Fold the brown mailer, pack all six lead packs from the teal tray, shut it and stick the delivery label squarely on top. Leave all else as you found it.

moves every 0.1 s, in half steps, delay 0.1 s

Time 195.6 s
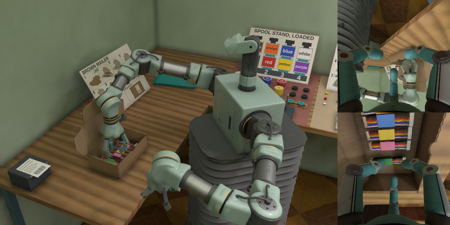C532 R441731545500600500554500416040t500472646i524514646m475514646e469659609 L489711470486582556426529440045t500531633i527485632m474485633e559677408

R605426449t500487500i512507500m489506500
R620442443t500480500i518511500m482510500e514452464
R617454444t500479500i519511500m481511500
R603462450
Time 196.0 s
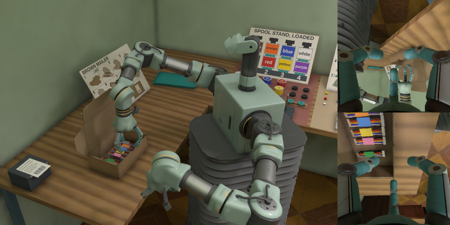C532 R457719537500600500554500416071t500455647i537522647m462522647e472649606 L489711470486582556426529440045t500531633i527485632m474485633e559677408

R568476468
R535486484
hold
hold
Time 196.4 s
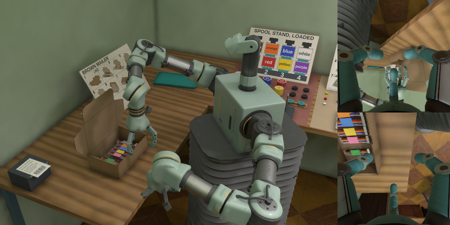C532 R468715531500600500554501416093t500446646i547527647m453527647e473644601 L489711470486582556426529440045t500531633i527485632m474485633e559677408

hold
hold
B500501497
B502505489
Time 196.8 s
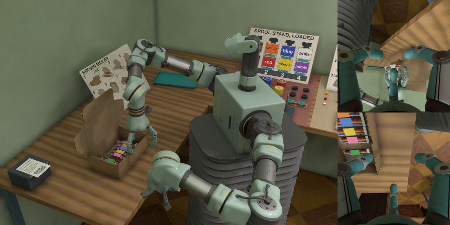C532 R468715531500600500554500416093t500445646i547527647m453527647e473645600 L489711470486582556426529440045t500531633i527485632m474485633e559677408

B504511476
B506517462
B507523450
B509527439
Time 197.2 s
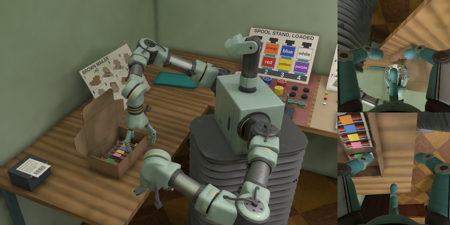C532 R466715535500600500547500412093t500445646i547527647m453527647e476645603 L482711472491582557421529445045t500531633i527485632m474485633e551677405

B511531430
B513534423
B514536418
B515537416
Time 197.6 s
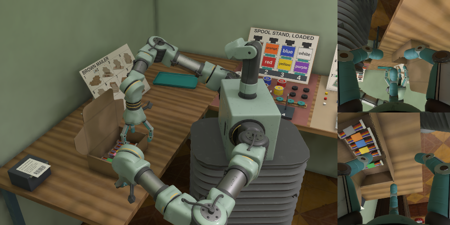C532 R464715544500600500529500404093t500445646i547527647m453527647e486645609 L467711479502582557412529462045t500531633i527485632m474485633e523677401

B514537416
B514536419
B513533423
B512530431
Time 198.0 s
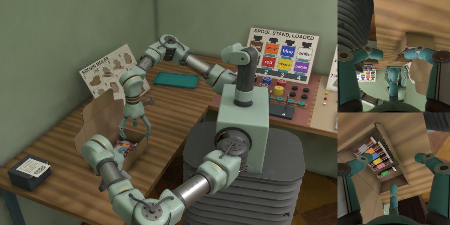C532 R463715555500600500507500400093t500445646i547527647m453527647e499645613 L451711491515582556406529483045t500531633i527485632m474485633e487677403

B509527439
B507522450
B506517462
B504511476
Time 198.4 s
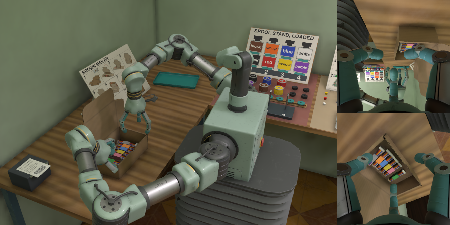C532 R464715563500600500491500400093t500445646i547527647m453527647e510645615 L442711502524582552404529498045t500531633i527485632m474485633e462677409

hold
hold
hold
hold
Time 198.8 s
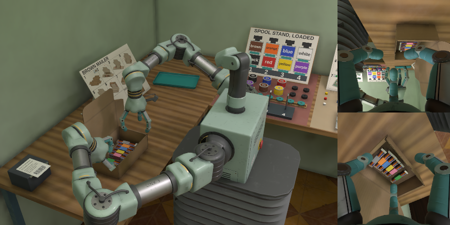C532 R464715565500600500488500401093t500445646i547527647m453527647e513645615 L441711504525582552404529501045t500531633i527485632m474485633e455677412

hold
hold
Lt500502502i502499502m498499502
Lt500512509i511493510m489493510
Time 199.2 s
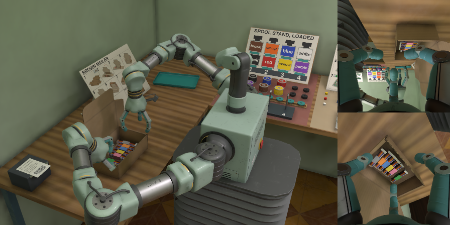C532 R464715565500600500488500401093t500445646i547527647m453527647e512645615 L441711504525582552404529501045t500531633i527485632m474485633e456677412

Lt500529514i527484515m473484515
Lt500539511i535479511m464479511
Lt500533505i531482504m469482504
Lt500522499i519489499m481489499
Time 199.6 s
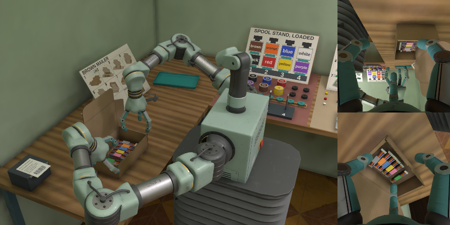C532 R464715565500600500488500401093t500445646i547527647m453527647e512645615 L441711504525582552404529501118t500566648i558466648m442466648e456677411

Lt500511498
Lm498499499
hold
hold
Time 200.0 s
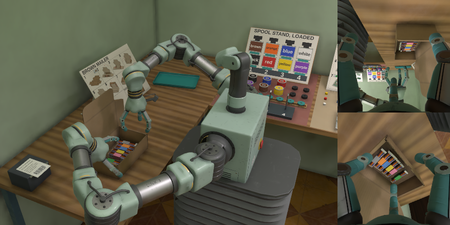C532 R464715565500600500488500401093t500445646i547527647m453527647e512645615 L441711504525582552404529501142t500582647i571459647m429459647e456677411

R496476516493490510500 L493480517504500502500t500487500i493504500m507504500
R490454533487480520500 L482460531506500501500i490506500m510506500
R481426553478468534500 L467436555511502501500t500489500i491506500m510506500
R479412566473462540500 L458420568513502500500t500494500i491505500m509505500
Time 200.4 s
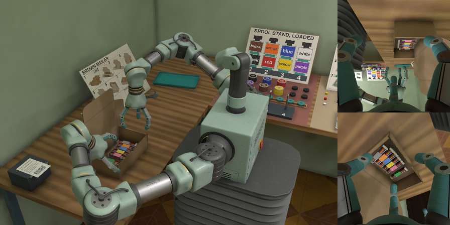C532 R463711567494600496494496400093t500445646i547527647m453527647e515644618 L439708507525581554404528501127t500570647i563464647m438464647e455676413

R476400573471458543500 L451410578515502501500t500495500i491505500m509505500
R473398574470456545500 L448404579517500502500t500495500i491505500m509505500
R469398572470456545500 L448406579517500502500t500495500i492505500m508505500
R466404570470456545500 L445410575517500502500t500494500i497502500m503502500
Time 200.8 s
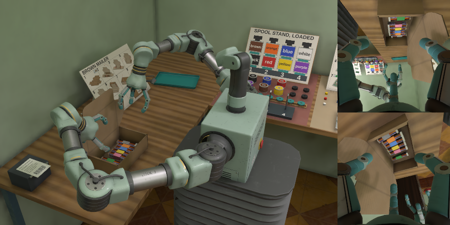C532 R457695578474593476521481404093t500445646i547527647m453527647e529646631 L430694520525576560404528505106t500563647i552470647m449470647e449672424

R458420568472458542500 L438428572515502501500t500493500i497502500m503502500
R446440565473460540500 L428446564514502503500i489506499m511506499
R429464558474462538500 L420468560514500503500t500501500i498501500m501501500
R417482552474464538500 L416484553514500503500t500498500i496503500m504502500
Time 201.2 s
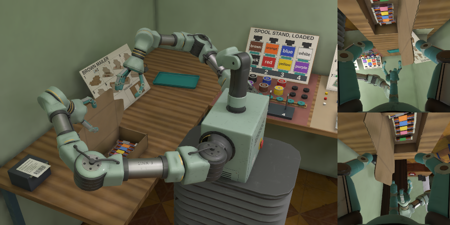C532 R449682589462580453548474416093t500445646i547527647m453527647e536653638 L420682532526571566404527508089t500556647i544474647m457475647e444667438

R418500536481474528500 L430500549t500499500i504498500m496497500
R427514519488484519500 L449516546
R445532489 L479534550
R458548469 L503548551
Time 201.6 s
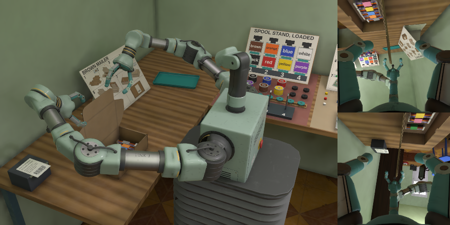C532 R436682595459568439564474428093t500445646i547527647m453527647e529661637 L408682540525568569404526510093t500555647i547473647m454473647e442665452

R469556455 L519554550m499500500
R476554456 L523550543
R487536469 L518534530
hold
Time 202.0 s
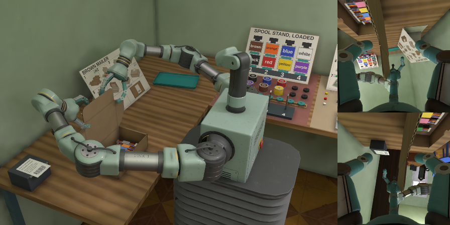C532 R430691588459567439564474428093t500445646i547527647m453527647e524666634 L410691548525568569404525510094t500555647i547473647m453473647e440670456

R501502494
hold
hold
hold
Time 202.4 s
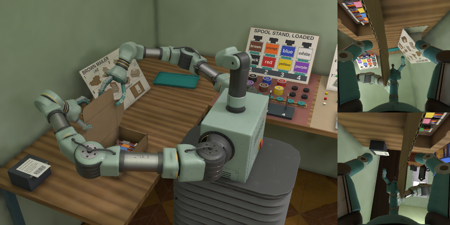C532 R429692587458567439564474428093t500445646i547527647m453527647e523667634 L410692550525568569404525510094t500555647i547473647m453473647e440672457

R499494493513482518500 L503494506506518519500
R498492486524464533500 L510492512512536538500
R512490477530456542500 L526488507518544548500
R528490472524460540500 L539490493519542546500
R542492470522466536500 L551492484516534540500
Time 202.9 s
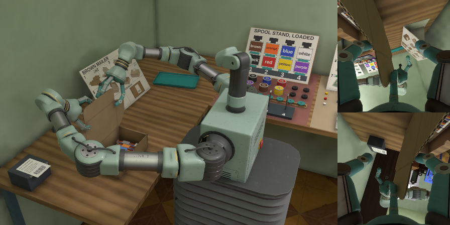C532 R429692585458568439577491437093t500445646i547527647m453527647e522667633 L411692551524568569404509525094t500555647i547473647m453473647e440672457

R548496468524470533500 L553496480512530538500
R544498471526472532500m500501500 L549500483510528537500m500499500
R538502475527474530500i501499500m500502500 L542502484509528539500
R529506479529474531500i501498500 L533506488509526543500m500498500
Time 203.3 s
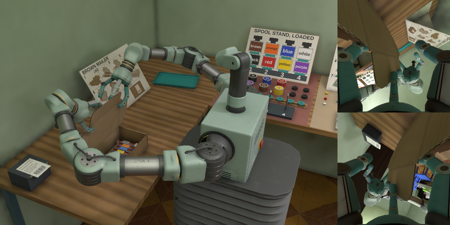C532 R436691580456567441587515452094t500445646i547529647m452526647e527668637 L419691548522568570410486542094t500555647i548471647m452474647e441674449

R522510484531476532500m500503500 L525510491508524545500i500503500
R517516489534478531500i501496500 L519514494507522544500i501505500
R511520492534482526500m501504500 L513520496503518542500m502496500
R504526497532484521500i503495500m503505500 L504526500499516538500i503505500
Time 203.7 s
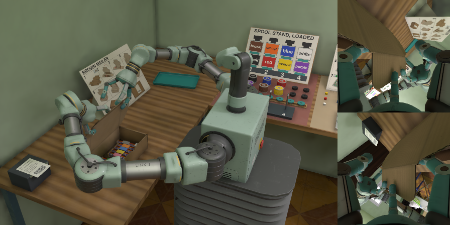C532 R440692578451569446587537468094t500445646i546530646m450525646e531667639 L424692547516569571423463552094t500555647i545470646m450475647e442675444

R497530501529488513500 L499530502493512530500i504505500m504495500
R489532503522494500500i503496500m505505500 L492532507485506519500i504505500
R485536503519500485500 L488534510478500507500i504504500m505495500
R479540505512508468500i503497500m504504500 L484538514468492492500
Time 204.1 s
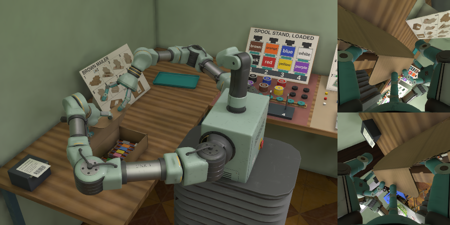C532 R440697577449572454585548481094t500445646i546527646m451527646e530666639 L424697547508572568435452559094t500555647i546473646m451473646e442675443

R478542507507516456500i503498500 L481542515461484480500i504502500m504496500
R477542510499522450500m503503500 L477542515459478470500m503498500
R478538511495524453500m503501501 L477540513463476467500
R486526509495518466500i499502500m502500501 L485526508476482476500i501499500m502501500
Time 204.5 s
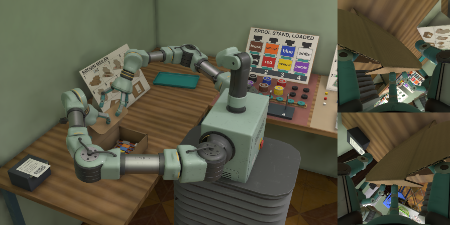C532 R437704579463584460593530477094t500445646i549525646m453531646e522663632 L421704549511584554427470562095t500555647i549475646m454469646e441670453

R494508503498508483500m502499501 L494508503486492488500i498497500
R507474504503492490500i499502500 L501474494490508497500
R513442505507484490500i499501500m501498500 L505442487487516500500m501502501
R513418518511496483500m501497500 L493420478480504499500m501503501
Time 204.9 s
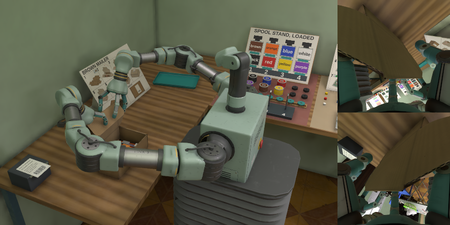C532 R435707580474588460594515471094t500445646i548527646m454531647e517662628 L419707549517588545421485560095t500555647i549473646m454469646e440668461

R510414532512516477500m501496500 L482414475474484498500m501504501
R504424545512528477500 L466424471475470496500
R499440549509526482500m499499500 L460438473480474499500m500502500
R490462540505500498500 L463462485494500503500m499500500
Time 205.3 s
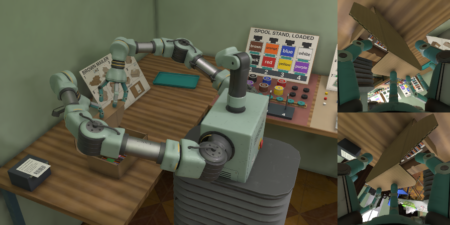C532 R437694585483592466595506468093t500445646i548527646m454528647e515651621 L416694545518592534419494558093t500555647i548473646m454473647e443656467

R483482527502470513500 L470482498508532511500
R483494516501440528500m499500500 L480496508520562517500
R486500509502428535500 L486500506527574521500
R493500505503442529500 L494500503522558518500
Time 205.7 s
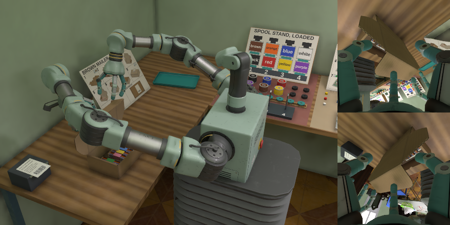C532 R434690591483593466597509477093t500445646i548527646m453527647e513648619 L410690544517593533425490566094t500555647i548473646m453473647e444652472

hold
hold
R504496497499498502500
L503498499
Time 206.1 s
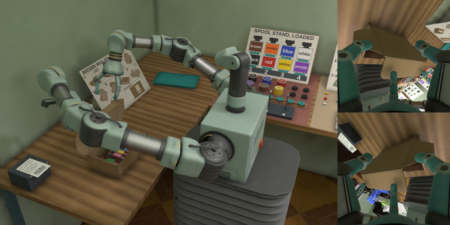C532 R433690591481591463598522503093t500445646i548527646m453527647e514650620 L409690545519591537445478581094t500555647i548473646m453473647e444653471

hold
hold
hold
hold
